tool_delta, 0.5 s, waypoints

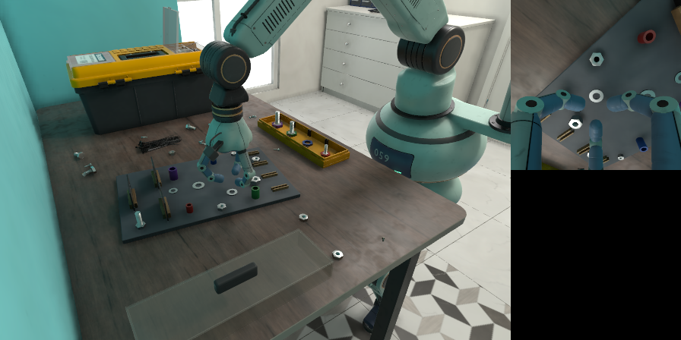R -57 409 611, 0 100 0, -67 0 74, 32, tips 0 -24 133, 21 12 133, -21 12 132. Base. Camera 453, -1 53 85, 100 1 0

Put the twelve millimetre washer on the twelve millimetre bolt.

R500501537500500500501t500500500i500500500m500501500 B500500500
